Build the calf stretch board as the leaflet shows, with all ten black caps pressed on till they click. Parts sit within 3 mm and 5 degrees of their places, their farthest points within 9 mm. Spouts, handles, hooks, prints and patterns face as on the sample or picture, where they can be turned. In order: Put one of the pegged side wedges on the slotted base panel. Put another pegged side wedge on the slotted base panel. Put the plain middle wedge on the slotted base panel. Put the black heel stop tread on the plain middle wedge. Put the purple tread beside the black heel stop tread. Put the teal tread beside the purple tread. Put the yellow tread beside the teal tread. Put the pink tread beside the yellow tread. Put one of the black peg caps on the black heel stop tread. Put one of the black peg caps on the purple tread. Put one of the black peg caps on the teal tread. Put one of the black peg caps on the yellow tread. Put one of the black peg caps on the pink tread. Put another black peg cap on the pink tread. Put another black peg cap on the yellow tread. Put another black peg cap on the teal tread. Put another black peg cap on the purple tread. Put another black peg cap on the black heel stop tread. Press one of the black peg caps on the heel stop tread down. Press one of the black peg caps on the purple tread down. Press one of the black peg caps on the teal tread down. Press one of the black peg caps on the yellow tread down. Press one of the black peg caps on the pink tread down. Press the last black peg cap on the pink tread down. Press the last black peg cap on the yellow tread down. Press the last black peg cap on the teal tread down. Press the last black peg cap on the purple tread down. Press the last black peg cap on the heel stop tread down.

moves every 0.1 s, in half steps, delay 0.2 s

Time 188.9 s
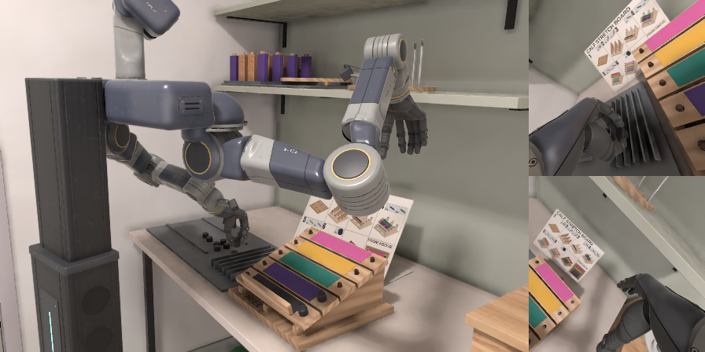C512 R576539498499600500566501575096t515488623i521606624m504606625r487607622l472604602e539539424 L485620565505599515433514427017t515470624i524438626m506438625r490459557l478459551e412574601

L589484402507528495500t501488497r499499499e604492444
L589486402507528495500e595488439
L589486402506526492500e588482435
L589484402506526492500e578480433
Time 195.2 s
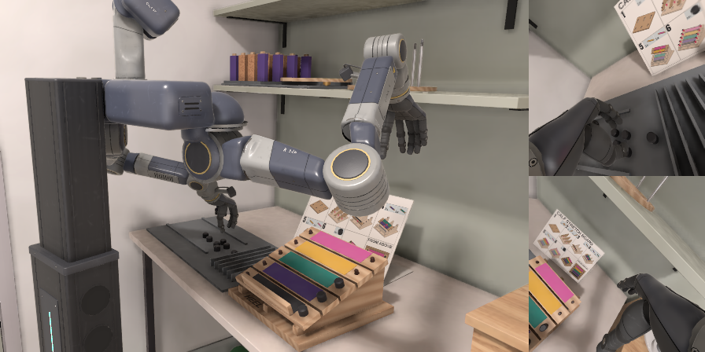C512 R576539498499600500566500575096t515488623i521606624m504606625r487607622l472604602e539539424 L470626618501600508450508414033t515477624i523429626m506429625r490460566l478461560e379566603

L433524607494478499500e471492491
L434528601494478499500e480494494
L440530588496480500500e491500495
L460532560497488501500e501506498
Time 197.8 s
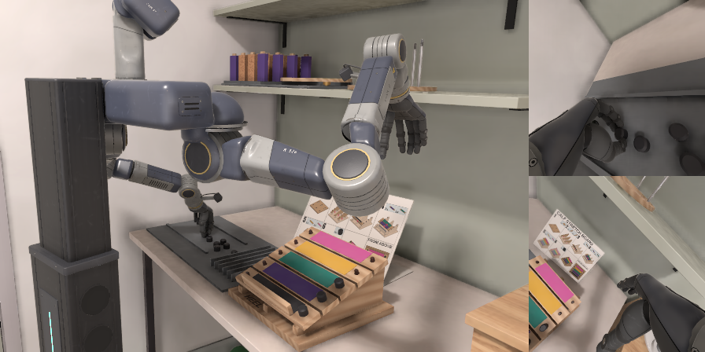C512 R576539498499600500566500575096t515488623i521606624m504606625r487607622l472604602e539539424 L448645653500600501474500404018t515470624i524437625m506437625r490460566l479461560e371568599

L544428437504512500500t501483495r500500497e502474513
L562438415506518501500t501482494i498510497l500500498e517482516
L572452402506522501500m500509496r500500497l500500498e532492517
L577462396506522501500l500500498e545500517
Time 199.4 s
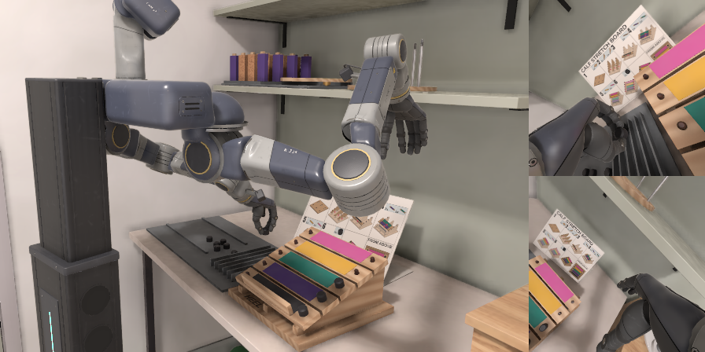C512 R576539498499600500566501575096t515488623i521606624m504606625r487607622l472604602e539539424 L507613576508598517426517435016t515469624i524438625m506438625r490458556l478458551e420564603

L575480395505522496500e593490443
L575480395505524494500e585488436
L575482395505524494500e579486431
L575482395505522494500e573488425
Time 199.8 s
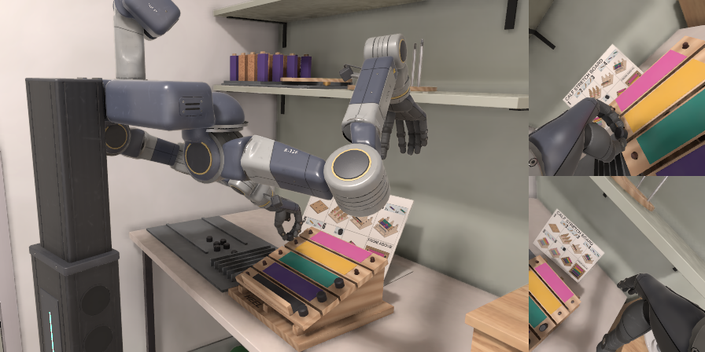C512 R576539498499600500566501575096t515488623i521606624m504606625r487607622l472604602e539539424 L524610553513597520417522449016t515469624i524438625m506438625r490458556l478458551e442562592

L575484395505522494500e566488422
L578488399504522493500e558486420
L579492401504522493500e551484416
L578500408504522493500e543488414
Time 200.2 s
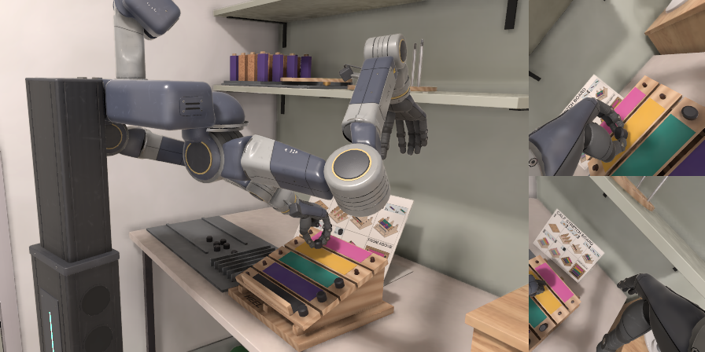C512 R576539498499600500566501575096t515488623i521606624m504606625r487607622l472604602e539539424 L542606530520596521410527465016t515469624i524438625m506438625r490458556l478458551e458559576

L571512420504520493500e532496417
L548526455503512495500
L526534489
L509526505499502497500
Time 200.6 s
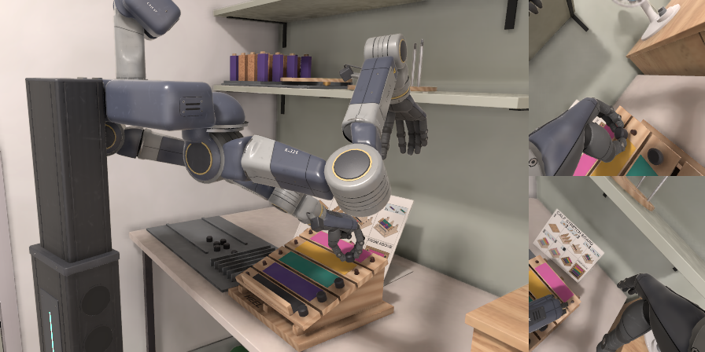C512 R576539498499600500566500575096t515488623i521606624m504606625r487607622l472604602e539539424 L558608511527594521407531479016t515469624i524438625m506438625r490458556l478458551e468557557

L500510504
hold
hold
L496502500
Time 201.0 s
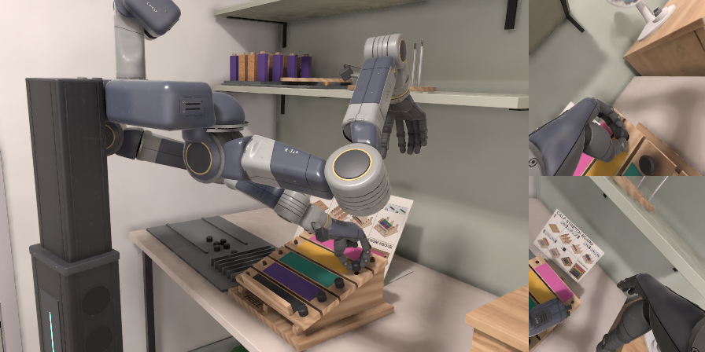C512 R576539498499600500566501575096t515488623i521606624m504606625r487607622l472604602e539539424 L561612511528594520407532480016t515469624i524438625m506438625r490458556l478458551e468559553

L495504502498500499500
L497510505
L502514505
L501512503
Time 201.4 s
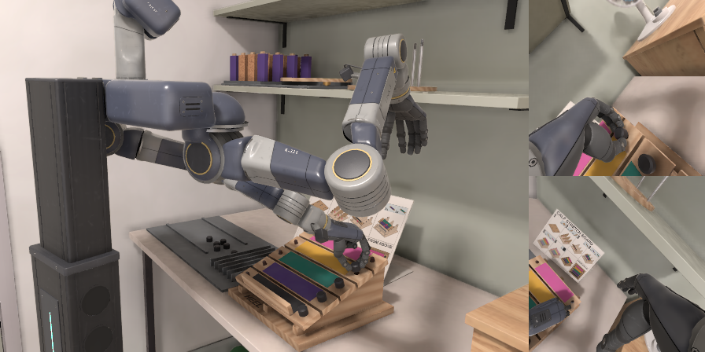C512 R576539498499600500566500575096t515488623i521606624m504606625r487607622l472604602e539539424 L561613511528594519407532480016t515469624i524438625m506438625r490458556l478458551e468560554

L499508502
Lt501484495i499507498m499508496r500499499
hold
L497500501
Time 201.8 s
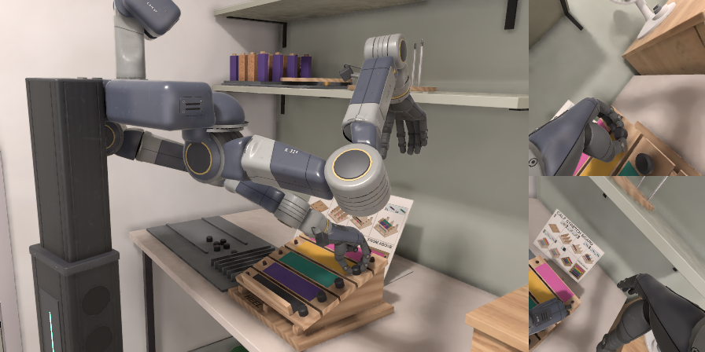C512 R576539498499600500566500575096t515488623i521606624m504606625r487607622l472604602e539539424 L561615512528594519407532480016t515469624i524438625m506438625r490458556l478458551e468561553

Lt502483495i499508498m500508497
Lt501487496i499506498m500506498
Lt500496499i500502499m500502499
Lt500501500i500499500m500499500
Lt500502500i500498500m500498500
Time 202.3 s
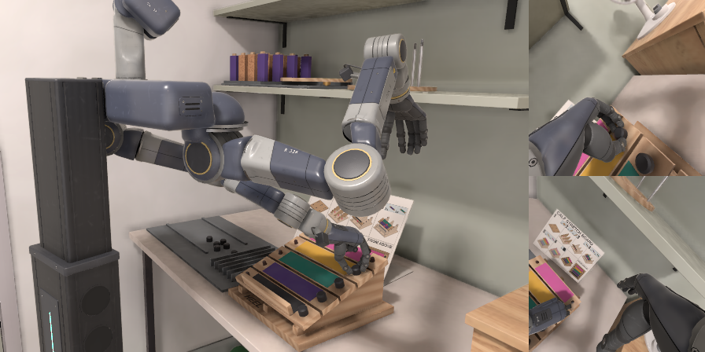C512 R576539498499600500566500575096t515488623i521606624m504606625r487607622l472604602e539539424 L561615512528594519407532480016t515469624i524438625m506438625r490457556l478458551e468561553

Lt500503500i500497500m500497500
Lt500504500i500496500m500496500
L496496498t500505500i500495500m500495500r500502504l501502503
L495494497m500496500r500501504l500501503
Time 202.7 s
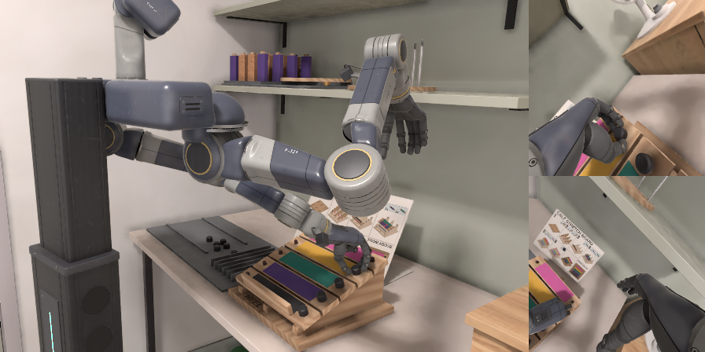C512 R576539498499600500566501575096t515488623i521606624m504606625r487607622l472604602e539539424 L561616512528594519407532480022t515472624i524435625m506435625r490457556l478458551e468561553

L495488497i500497500m501497500r500502507l500501504
L488468496
L477450497r500500504l501502504e504474518
L451446524499492502500r500500502
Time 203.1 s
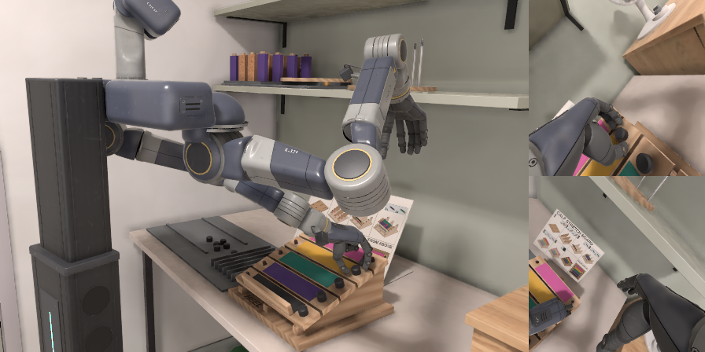C512 R576539498499600500566500575096t515488623i521606624m504606625r487607622l472604602e539539424 L561614512528594519407532480031t515476624i524430625m506431625r490459562l478459555e468561554

L426454559497484505500r500500502l501501503
L413474585495478506500
L410494599495476506500r500500501e453510586
L412508603496476507500r500500501l500500501e446512582
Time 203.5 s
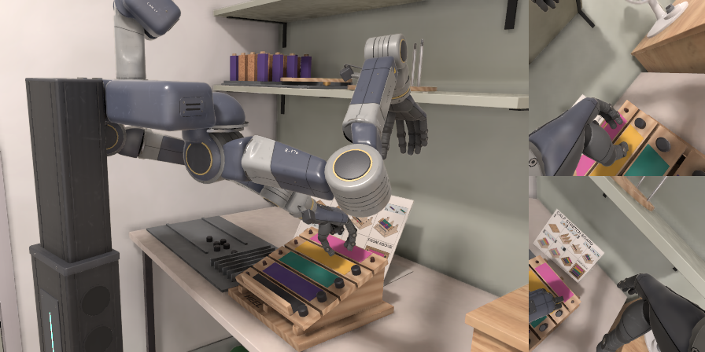C512 R576539498499600500566500575096t515488623i521606624m504606625r487607622l472604602e539539424 L549604519525595520409530473032t515476624i524430625m507430625r490460565l479461559e466557563

L414516604496476507500e440514577
L416520605494474508500e432516573
L417522608494474508500e423518570
L417522608493476505500e415518564
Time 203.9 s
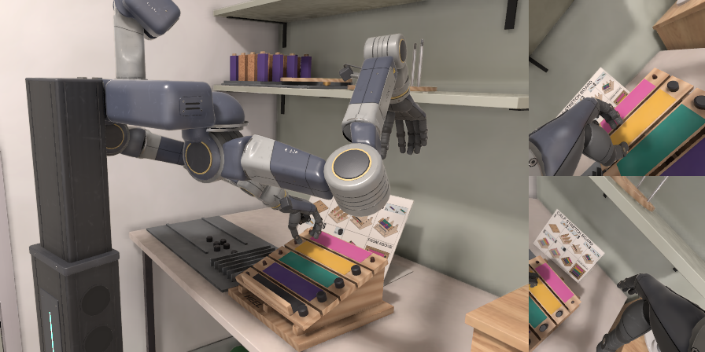C512 R576539498499600500566501575096t515488623i521606624m504606625r487607622l472604602e539539424 L531606542518596520414525456032t515476624i524430625m507430625r490460566l478461560e454560582

L417522608493476505500e409516558
L418522606493476505500e403516551
L418524606495474504500e403510544
L418524606494474503500e397506537
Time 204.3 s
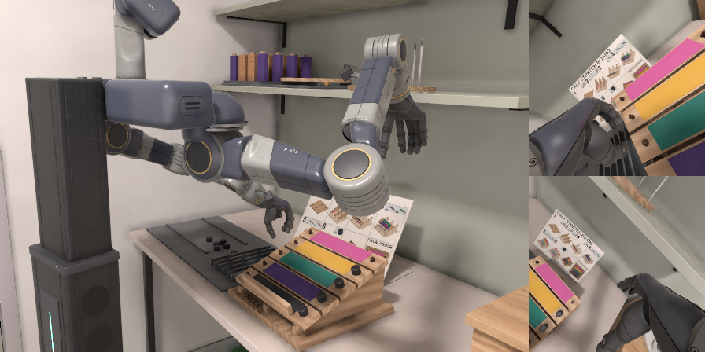C512 R576539498499600500566500575096t515488623i521606624m504606625r487607622l472604602e539539424 L513611565510598517423519439032t515476624i524430625m507430625r490460566l478461560e435564596

L418522606494476503500e393504528
L418522606494476503500e392500520
L418522606494476503500e397496512
L418522606492476503500e399496503
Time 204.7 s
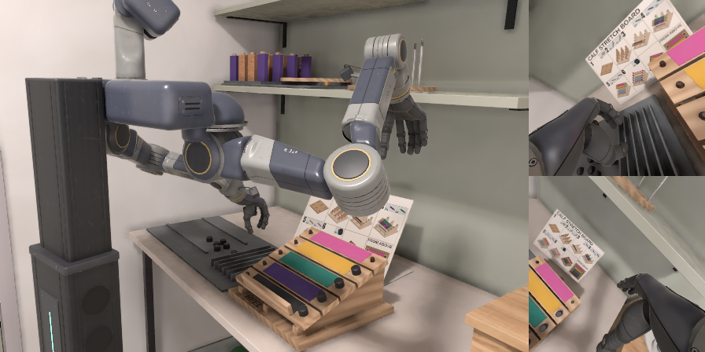C512 R576539498499600500566500575096t515488623i521606624m504606625r487607622l472604602e539539424 L495616588505599514435514425032t515476624i524430625m507430625r490460566l478461560e412566605

L418522606492476503500e403494496
L418524606492476503500e413494490
L418526604493476501500e422494486
L418532604493476501500e432496483
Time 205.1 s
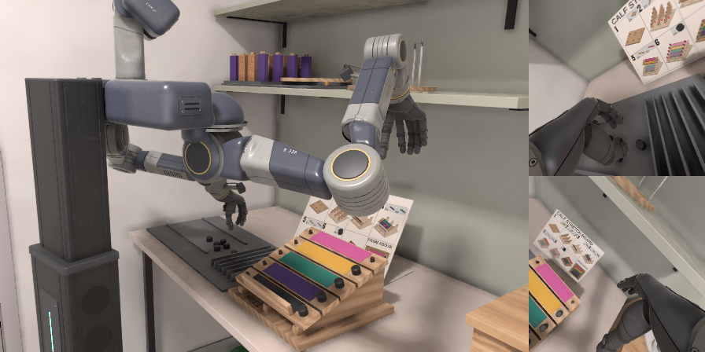C512 R576539498499600500566500575096t515488623i521606624m504606625r487607622l472604602e539539424 L477621611501600508449507414032t515476624i524430625m507430625r490460566l478461560e389565606

L419534602493476501500e444496482
L426542594494478499500e459502483
L435548581496480500500e473510486
L458550550497486501500e490518488
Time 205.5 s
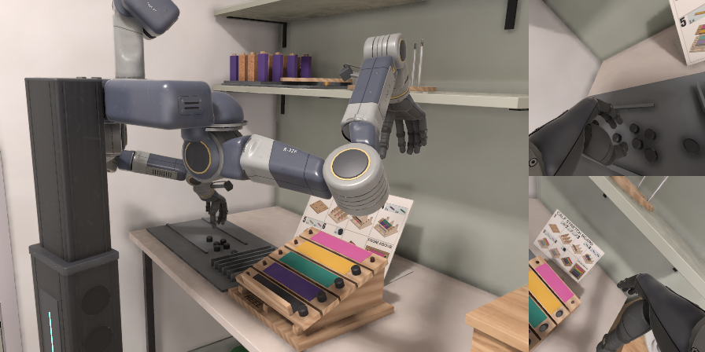C512 R576539498499600500566500575096t515488623i521606624m504606625r487607622l472604602e539539424 L460629633500600502466502406032t515476624i524430625m507430625r490460566l478461560e374564602

L482546522e502520492
L495528504e505514496
L499508497e503506499
Le502500501
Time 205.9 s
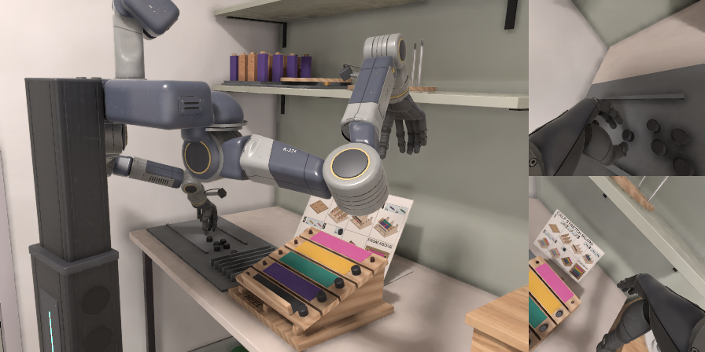C512 R576539498499600500566500575096t515488623i521606624m504606625r487607622l472604602e539539424 L452639643500600500473499404032t515476624i524430625m507430625r490460566l478461560e370567599

hold
L498502499
L500516500
L503530499499500497500
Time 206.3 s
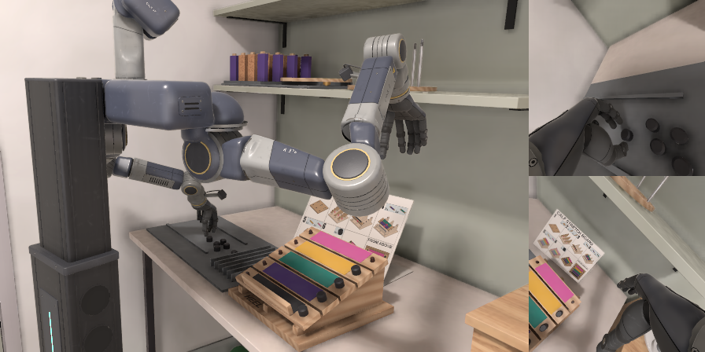C512 R576539498499600500566500575096t515488623i521606624m504606625r487607622l472604602e539539424 L452639642500600500473500404032t515476624i524430625m507430625r490460566l478461560e370567599

L501528498
L498516499
L498506499
hold
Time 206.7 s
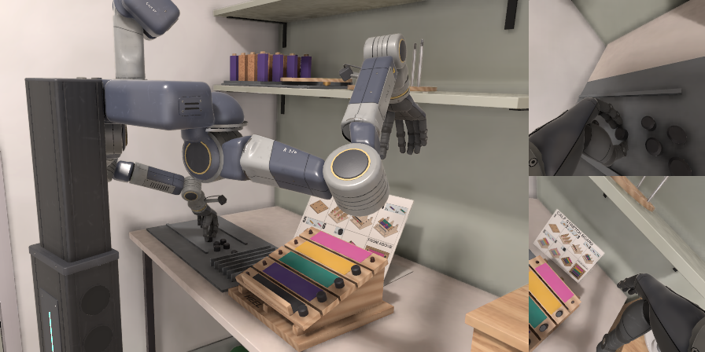C512 R576539498499600500566501575096t515488623i521606624m504606625r487607622l472604602e539539424 L453645642501600500473500404032t515476624i524430625m507430625r490460566l478461560e371570598

hold
Lt500497500i500503500m500503500
L498498499t500493501i500507501m500506501
Lt501493499i499503500m500503500r500500499l501500499
Lt500499500i500502500m500502500r500501500l501500500
L498498499t500496500i500505500m500505500
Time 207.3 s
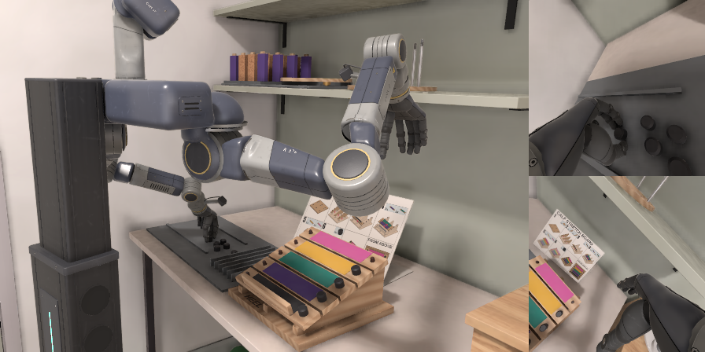C512 R576539498499600500566500575096t515488623i521606624m504606625r487607622l472604602e539539424 L453645642501600500473500404026t515474624i524432626m507433625r490460566l478461560e372571598

L498492499t501490498i499508499m499506499r500500499l500500499
L498470499t502478493i498512496m499510496r500500497l500500498e498482508
L500444496t502474489i498513495m499512494l501500497e494468512
L516418479502504501500t502479492i499510496m500510495r500500497e498462517
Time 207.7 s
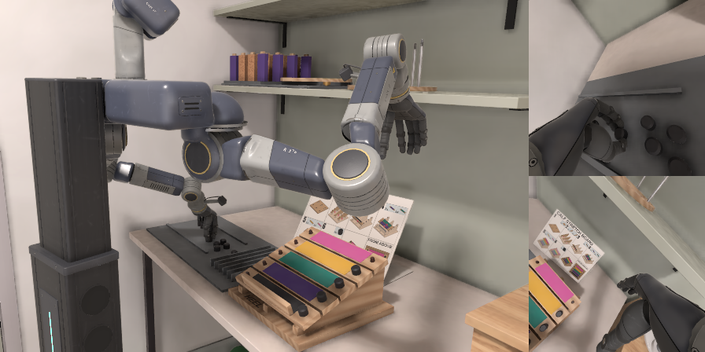C512 R576539498499600500566501575096t515488623i521606624m504606625r487607622l472604602e539539424 L453645642501600500473500404018t515470624i524437626m506437626r490460566l479461559e371571598

L536404458504510500500i498512497m500511496r500500497l501499497e509462521
L560414432506518501500r500500497e528470524
L576434416506522501500t501481494i498511497m500510496r500500497l500500498e551484524
L586452405506522501500t501483494i499510496m500509496r500499497l500500498e568492525
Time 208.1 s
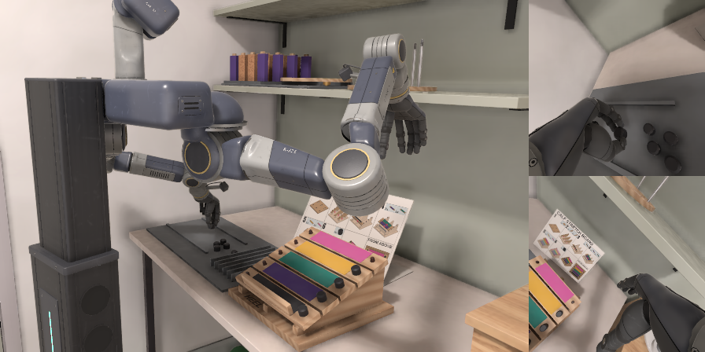C512 R576539498499600500566501575096t515488623i521606624m504606625r487607622l472604602e539539424 L457629638501600501470502405015t516468624i524438625m506437625r490460562l479461556e371563601

L589464402507524499500t500485496i499509497m500508497l500500498e581496522
L590470401508524497500t500486496i499507497m499507497r500499498l500499498e590498518
L589476400507524499500t501487496i498506498r500499498e598502511
L590480398507526499500t501487496m499506497l500499499e606500504
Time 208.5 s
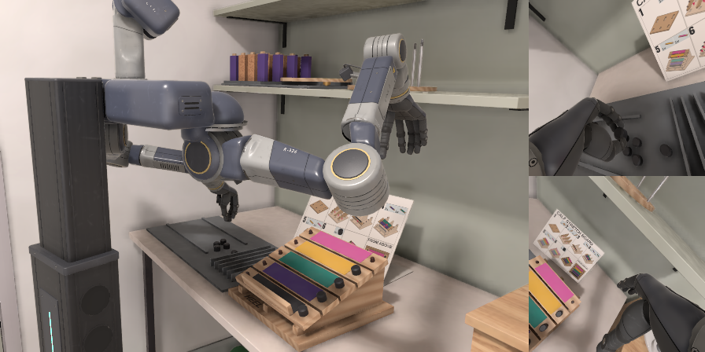C512 R576539498499600500566501575096t515488623i521606624m504606625r487607622l472604602e539539424 L475617619501600507454506411016t515469624i524439625m507437625r490460559l479460553e384560606

L591482399508526497500t502488497i499505499m500506498r500499499l500499499e609502494
L590482401508524497500t501487496i499506498r500499499e608500487
L589484400506524497500e610498476
L589484400507524495500e607494468
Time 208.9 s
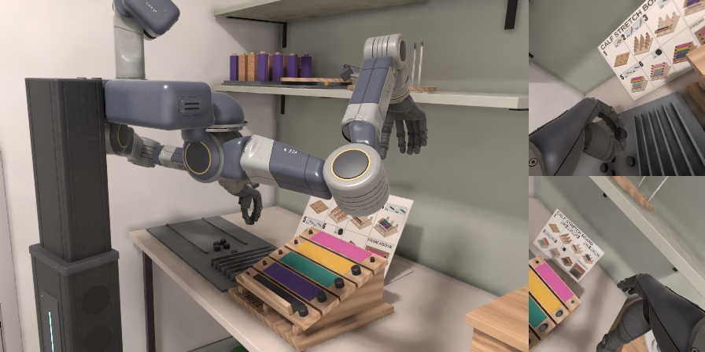C512 R576539498499600500566501575096t515488623i521606624m504606625r487607622l472604602e539539424 L495612597504599513438512422016t515469624i524438625m506437625r490459557l478459552e407560607

L589482400507524495500m500507497r499499499l500499500e605492460
L589482400507526495500e597492453
L589482400507526495500e591490446
L589482400505524494500e589488438
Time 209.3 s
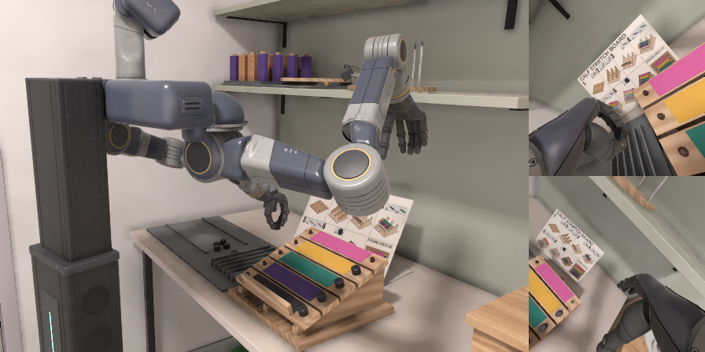C512 R576539498499600500566501575096t515488623i521606624m504606625r487607622l472604602e539539424 L516609576508598517426518435016t515469624i524438625m506437625r490458556l478459551e431559600

L589482400505524494500t502486496i499507498e583486433
L589484400505524494500e574486428
L590484401505526494500e568486423
L589486402505526494500e561488417
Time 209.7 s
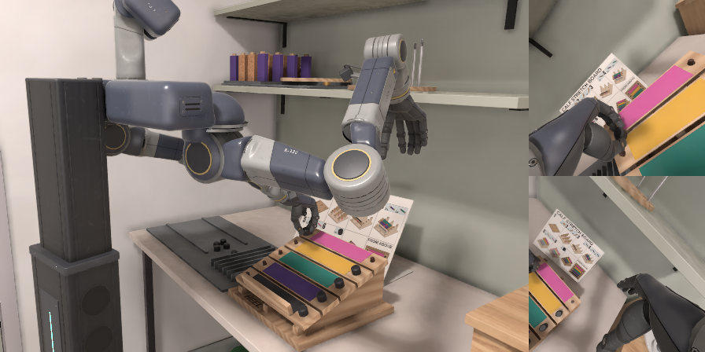C512 R576539498499600500566501575096t515488623i521606624m504606625r487607622l472604602e539539424 L536605554515597520416523451016t515469624i524438625m506437625r490457556l478458551e450556587

L589488404506524492500e553490412
L587492408505524491500e546492409
L579498417504522493500e537494409
L558510445501514494500e522504428
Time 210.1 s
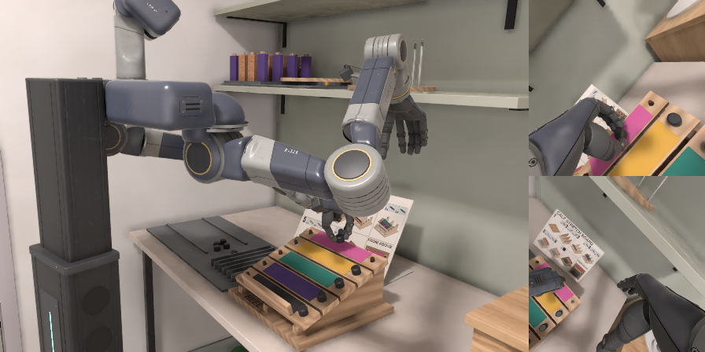C512 R576539498499600500566501575096t515488623i521606624m504606625r487607622l472604602e539539424 L557603532522595521409528469016t515469624i524438625m506437625r490457556l478458551e464553569

L536518474500508496500e512508452
L516516495
L504506502501502498500
hold
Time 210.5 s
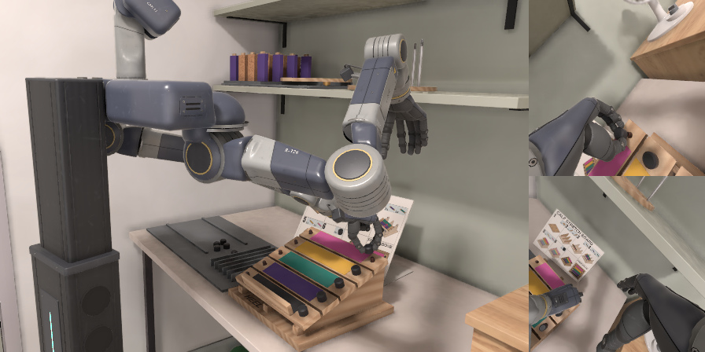C512 R576539498499600500566500575096t515488623i521606624m504606625r487607622l472604602e539539424 L571604519527594520407531480016t515469624i524438625m506437625r490457556l478458551e470553553

hold
L497508501499500497500
L499516502
L502520505
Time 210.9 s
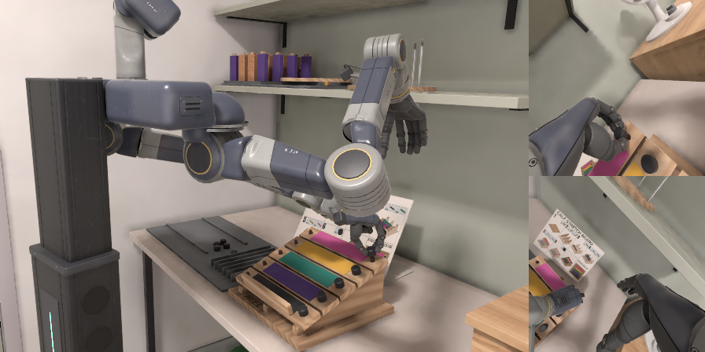C512 R576539498499600500566501575096t515488623i521606624m504606625r487607622l472604602e539539424 L572605519528594520407532481016t515469624i524438625m506437625r490457556l478458551e470554552

L503516504
L501512503
L499506502
hold
